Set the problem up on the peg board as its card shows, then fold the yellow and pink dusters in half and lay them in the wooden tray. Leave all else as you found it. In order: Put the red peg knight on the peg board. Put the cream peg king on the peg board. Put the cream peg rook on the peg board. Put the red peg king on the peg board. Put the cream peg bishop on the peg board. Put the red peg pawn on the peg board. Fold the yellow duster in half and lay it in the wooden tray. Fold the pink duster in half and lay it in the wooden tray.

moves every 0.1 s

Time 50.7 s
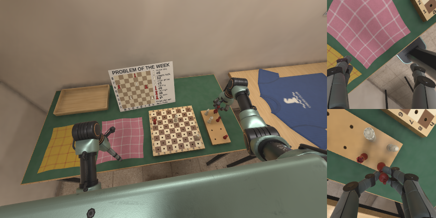C557 R592681370496600506438493578003t500490644i512510646m488509646e586612288 L432668297500600500580500440126t500575645i512426647m488426647e444629221 E491557

R498459498
R496451499t500510496i500491497m500491496
R482454500500498500500t500512495i500490496m500490495
R466465501500496500500t500513494i500489496m500488495
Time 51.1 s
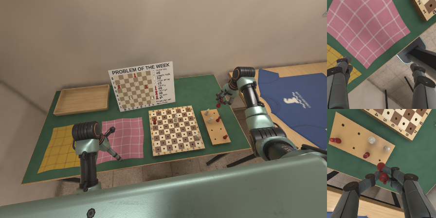C557 R589663370496600506437493577002t500490644i512510646m488509646e589611287 L432667297500600500580500440126t500575645i512426647m488426647e444629221 E491557

R453482502500495500500i500489495
R445493503500495500500
R444499502499495500500
R444499502499494500500
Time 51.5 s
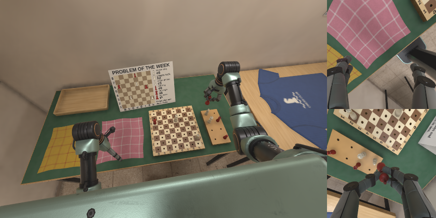C557 R571659371496600506432493573002t500490644i512510646m488509646e575615290 L432668297500600500580500440126t500575645i512426647m488426647e444629221 E491557

R444498502500494500500
R445499502500494500500
R444499502500494500500
R445499502500494500500
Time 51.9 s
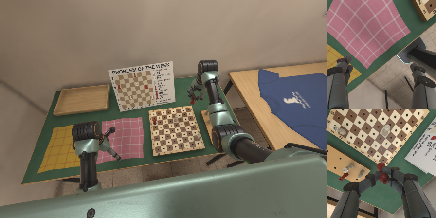C557 R544658373495600504425494566002t500491644i512510646m488509646e557615293 L432668297500600500580500440126t500575645i512426647m488426647e445629221 E491557

R445499502501495501500
R446499502501495501500
R457499501500495500500
R468498500500496500500
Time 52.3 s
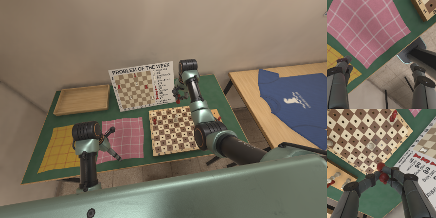C557 R523658374495600504420493560002t500491644i512510646m488509646e542612294 L432668297500600500580500440126t500575645i512426647m488426647e445629221 E491557

R484499500
R495499499
hold
hold
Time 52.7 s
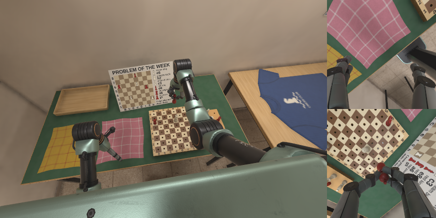C557 R518658374495600504420493559002t500491644i512510646m488509647e539611294 L432668297500600500580500440126t500575645i512426647m488426647e445629221 E491557

hold
hold
R502513497502500500500
R504528495503500501500
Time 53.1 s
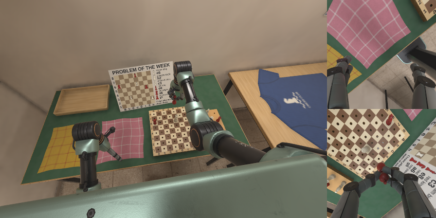C557 R518660374494600505420492559002t500491644i512510646m488509647e539611293 L432668297500600500580500440126t500575645i512426647m488426647e445629221 E491557

R504541495
R503545497
R502540498
R500527499
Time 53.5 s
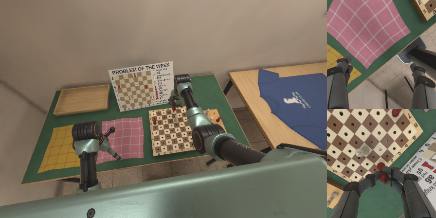C557 R519680373494600506420491559002t500491644i512510646m488509647e541614291 L432668297500600500580500440126t500575645i512426647m488426647e445629221 E491557

R499514499
R500505499
hold
hold
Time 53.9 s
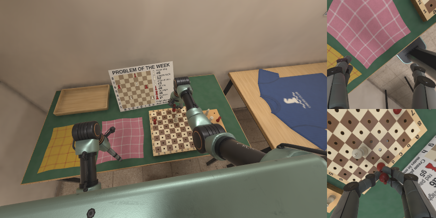C557 R519682373493600507420491559002t500491644i512510646m488509647e541613292 L432668297500600500580500440126t500575645i512426647m488426647e445629221 E491557

hold
hold
R500500499
R500501499
R500501500
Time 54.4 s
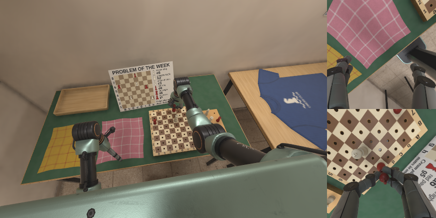C557 R519683373493600507420491559002t500491644i512510646m488509647e541613292 L432668297500600500580500440126t500575645i512426647m488426647e445629221 E491557

R500502500
R500503499
R501504498
R501504499
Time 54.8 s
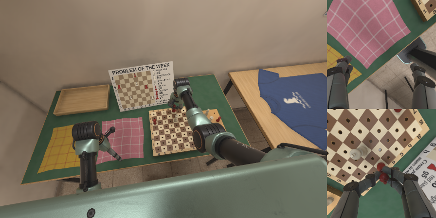C557 R519685373493600507420491559002t500491644i512510646m488509646e541613292 L432668297500600500580500440126t500575645i512426647m488426647e445629221 E491557

R500504499
R500504499
R500505499
R500504499
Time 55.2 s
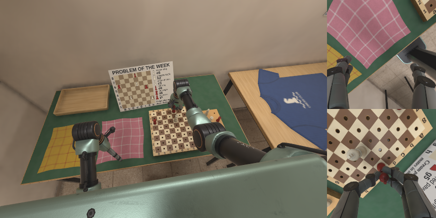C557 R519687373494600507420491559002t500491644i512510646m488509646e541612293 L432668297500600500580500440126t500575645i512426647m488426647e445629221 E491557

hold
hold
R501499498
hold
hold
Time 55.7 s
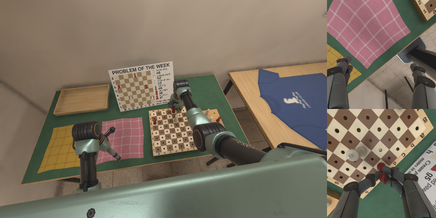C557 R519687373493600507420491559002t500491644i512510646m488509646e541613293 L432668297500600500580500440126t500575645i512426647m488426647e445629221 E491557

hold
R500498499
Rt500507496i500494497m500494496
R500497499t500494500i500505499m500506499
R500496499t500485501i500514500m500514500
R500491499t500483502i500515501m500516501
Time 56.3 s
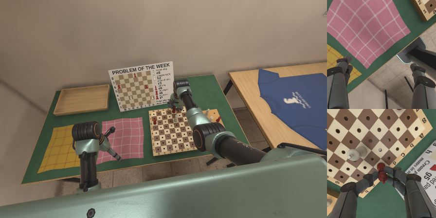C557 R519686373493600507420491559017t500482644i512517646m488516646e541613293 L432668297500600500580500440126t500575645i512426647m488426647e445629221 E491557

R501484499t500486501i500513501m500514501
R503472498t500494501i500506501m500506501
R508464498i500502500m500502500
R526471497
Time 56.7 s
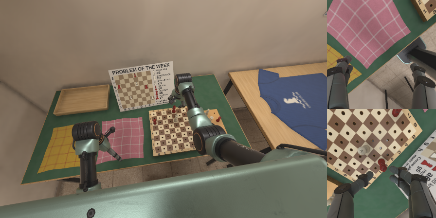C557 R522675373493600507420490559035t500473646i512525647m488526647e542614291 L432668297500600500580500440126t500575645i512426647m488426647e445629221 E491557

R545485495499501499500t500501500
R557495494
R559498494499500500500
R557499494
